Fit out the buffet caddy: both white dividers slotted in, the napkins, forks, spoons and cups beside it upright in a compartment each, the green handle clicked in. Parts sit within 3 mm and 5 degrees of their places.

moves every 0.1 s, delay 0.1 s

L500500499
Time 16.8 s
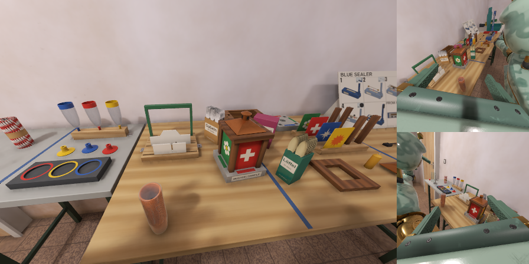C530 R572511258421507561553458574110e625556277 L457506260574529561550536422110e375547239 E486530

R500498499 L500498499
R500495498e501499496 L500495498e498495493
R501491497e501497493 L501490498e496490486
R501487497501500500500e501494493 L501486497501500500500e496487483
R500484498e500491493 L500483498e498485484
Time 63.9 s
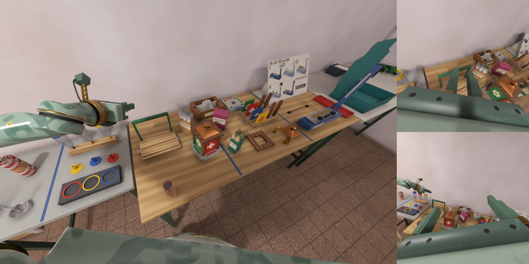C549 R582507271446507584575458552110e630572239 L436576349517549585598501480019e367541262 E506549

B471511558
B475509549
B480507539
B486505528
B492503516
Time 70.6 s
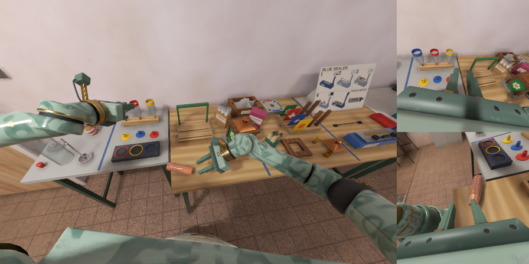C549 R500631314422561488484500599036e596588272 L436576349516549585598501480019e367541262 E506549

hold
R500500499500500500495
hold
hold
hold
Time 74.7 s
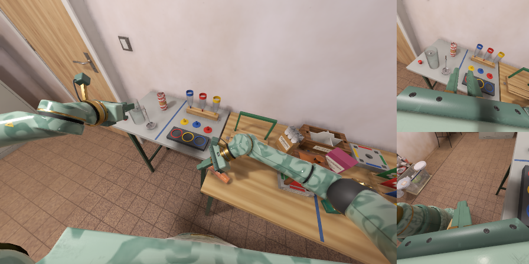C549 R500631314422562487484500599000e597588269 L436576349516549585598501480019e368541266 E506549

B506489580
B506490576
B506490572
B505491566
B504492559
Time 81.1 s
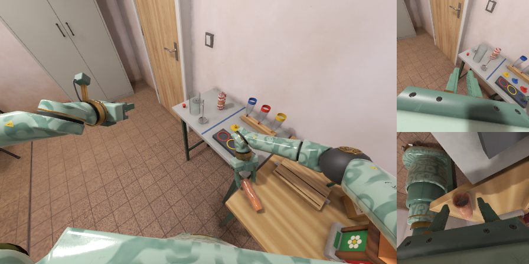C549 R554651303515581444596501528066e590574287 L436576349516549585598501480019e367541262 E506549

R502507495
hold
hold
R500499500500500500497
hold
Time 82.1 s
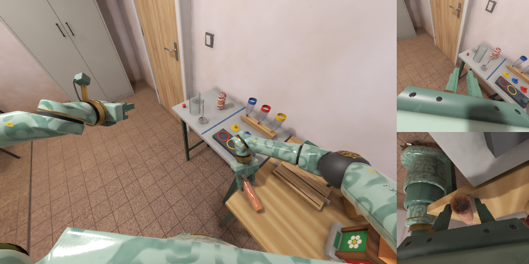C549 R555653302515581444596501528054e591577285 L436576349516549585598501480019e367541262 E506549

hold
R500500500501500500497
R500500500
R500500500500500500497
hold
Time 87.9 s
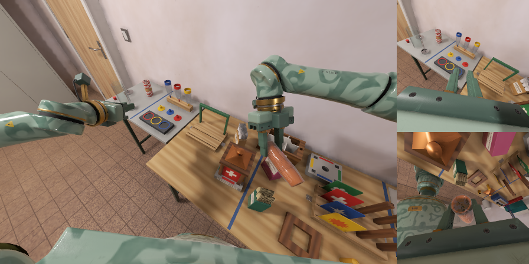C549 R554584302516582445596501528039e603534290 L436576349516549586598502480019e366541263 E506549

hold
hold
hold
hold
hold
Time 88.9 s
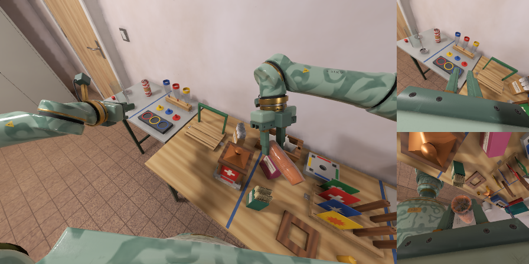C549 R557584304514584448596501528039e606534288 L436576349516549585598501480019e367541262 E506549

R527501522517501504500
R529501523518501504500
R530501524518501505500
R530501524518502505500
R530501524518502504500
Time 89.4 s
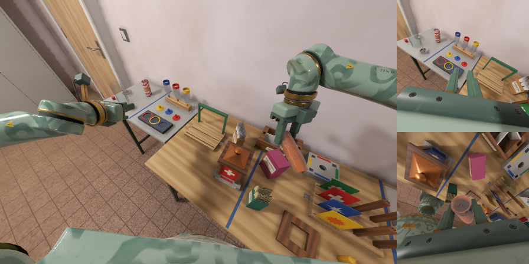C549 R571584316506597476597501526039e618535277 L436576349517549585598501480019e367541262 E506549

R530500524518501504500
R530499524518501504500
R530500525518501504500
R530500525518502504500
R530500524518502504500
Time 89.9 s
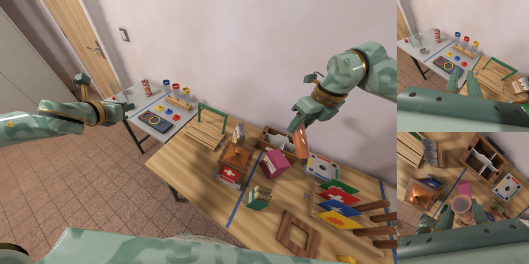C549 R587585329498600508597500524039e628539264 L436576349517549585598501480019e367541262 E506549

R529502523519501504500
R529504523519501504500
R528506523518501504500
R528509523518501504500
R528512522519502504500
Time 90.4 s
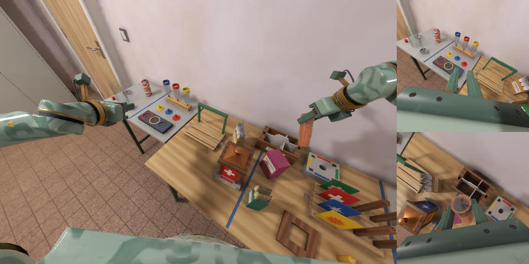C549 R602586342491591540598500521039e633544253 L436576349516549585598501480019e367541262 E506549

R527514521519502504500
R526517521519501504500
R525520521518501504500
R523523518517501504500
R520523516516501503500
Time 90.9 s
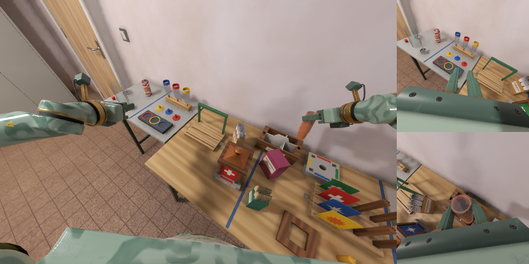C549 R617594353487572568598500519039e635549245 L436576349516549585598501480019e367541262 E506549

R515520512512501502500
R510514508509501502500
R505508504
hold
hold
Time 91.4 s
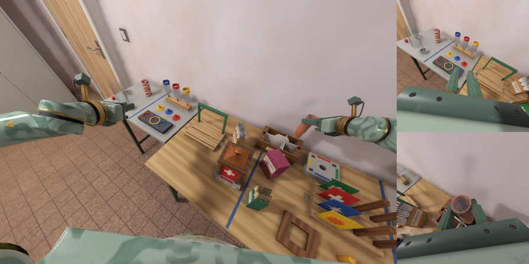C549 R625603359486557581599501517039e634555244 L436576349516549585598501480019e367541262 E506549

hold
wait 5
R499499499
hold
hold
hold
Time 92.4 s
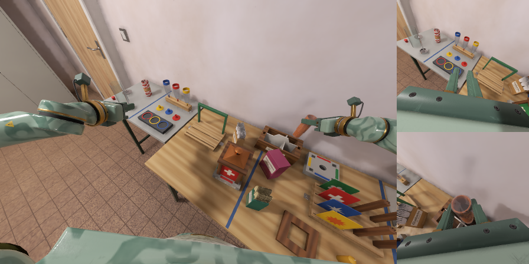C549 R624603359486557581599501517039e634555244 L436576349516549585598501480019e367541262 E506549

R501508500
R502517500
R501523500501501500500
R500525500
R499526500
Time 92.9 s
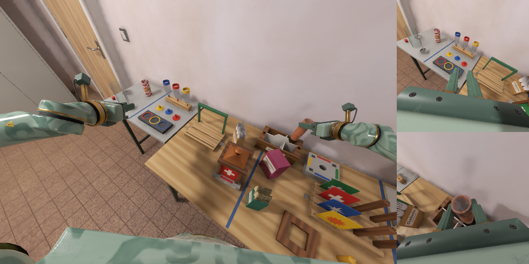C549 R625610359486557581599501516039e633558245 L436576349516549585598501480019e367541262 E506549

R500525500
R501524500
R500523499
R500518499
R500514499
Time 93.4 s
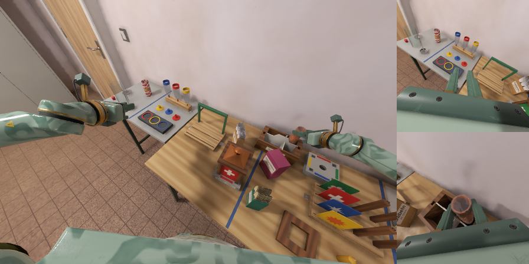C549 R625624359486557581599501516039e630565247 L436576349516549585598501480019e367541262 E506549

R501510500
R500509500
hold
hold
hold
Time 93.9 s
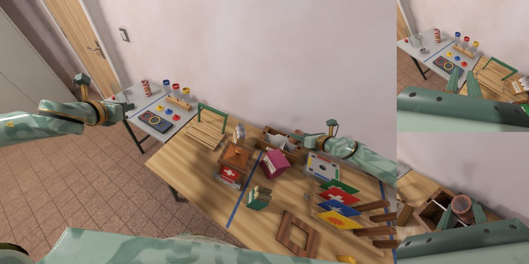C549 R625628360487557581599501516039e629568248 L436576349516549585598501480019e367541262 E506549

hold
R500500500500500500512
hold
hold
hold
hold
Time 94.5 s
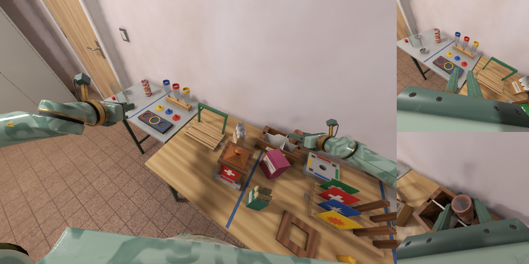C549 R625628360487557581599501516051e629568248 L436576349516549585598501480019e367541262 E506549

hold
hold
hold
hold
hold
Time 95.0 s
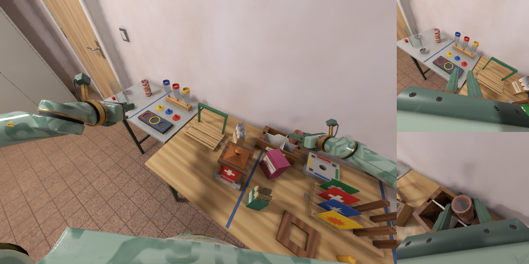C549 R625628360487557581599501516051e629568248 L436576349516549585598501480019e367541262 E506549

hold
hold
hold
hold
hold
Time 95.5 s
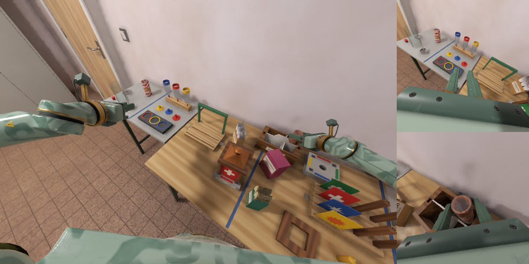C549 R625628360487557581599501516051e629568248 L436576349516549585598501480019e367541262 E506549

hold
hold
hold
hold
hold
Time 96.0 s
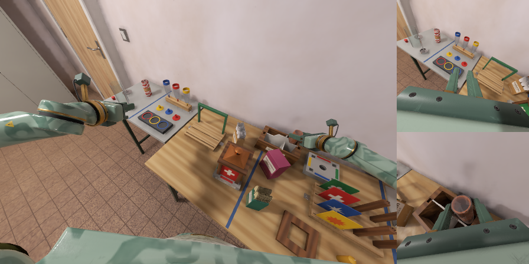C549 R625628360487557581599501516051e629568248 L436576349516549585598501480019e367541262 E506549

hold
R500498499
R500490499
R500480499
R498471497
R494468492500499500500
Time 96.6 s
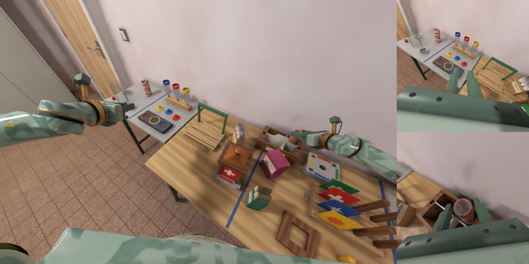C549 R625623359487557581599501516051e630565248 L436576349516549585598501480019e367541262 E506549

R485470480
R476477467500499500533
R470485459500499500500
R467492457
R467497457500498501500
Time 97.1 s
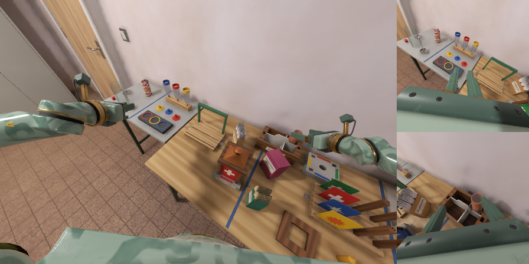C549 R614611345486557581599500517084e636555236 L436576349516549585598501480019e367541263 E506549

R468500458
R475501468500498501500e502492482
R482502480e499505487
R489504486500499500500e498512485
R491504486e496516484
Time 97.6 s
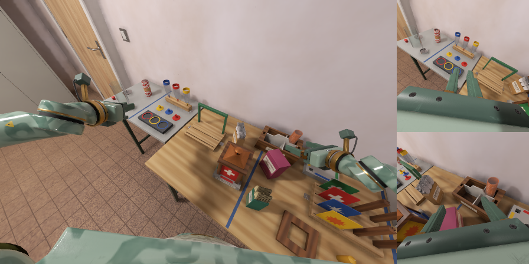C549 R602611329484557581598501519084e638551224 L436576349516549585598501480019e367541262 E506549

R491503486e496515483
R491502486e495515484
R487506481e491523477
R480513473500499500500e482538466
R480515473e477542463
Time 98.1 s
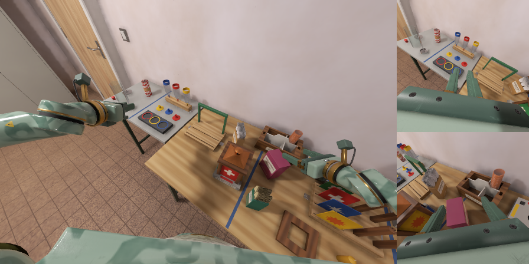C549 R596614320484557581598500520084e635560214 L436576349516549585598501480019e367541262 E506549

R486513479e479532472
R492509488e486518484
Re494507494
hold
hold
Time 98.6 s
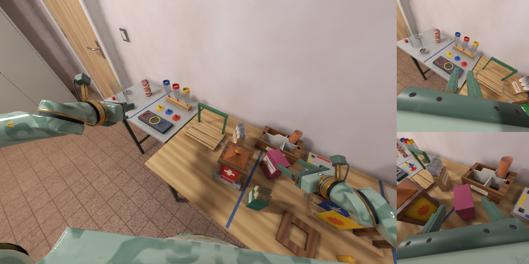C549 R590619313483557581598500520084e627574202 L436576349516549585598501480019e367541262 E506549

hold
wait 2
R498504507e496511505
R496510514e491521510
R496514520e487528514
R495516521e484528515
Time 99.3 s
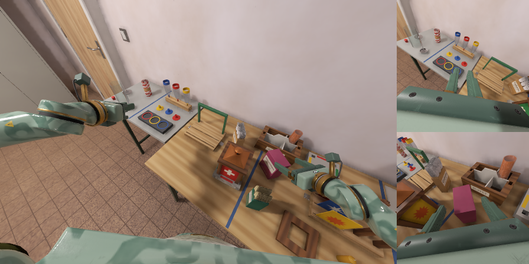C549 R589621317483557581598500521084e625578204 L436576349516549585598501480019e367541262 E506549

R495517520e483527514
R496516517500499500492e483523512
R497516512e487518509
R498513508500500500500e492511507
R499507504e496505504
